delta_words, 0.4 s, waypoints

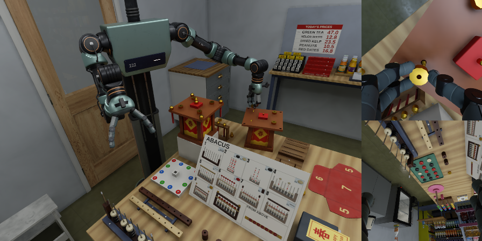R -204 398 576, 28 83 -49, 87 0 50, 126, tips 0 -75 146, 12 74 147, -12 74 147. L 393 575 1075, -2 100 2, 21 2 -98, 15, tips 0 15 145, 12 -17 146, -12 -17 146. Base. Camera 795, -4 52 86, 100 8 0

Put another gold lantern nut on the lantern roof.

R left 1i500500500m500500500 L right 5 down 6 near 4 ccw 2 tipright 1 close 15t500490496i500507497m500507498 B500500500
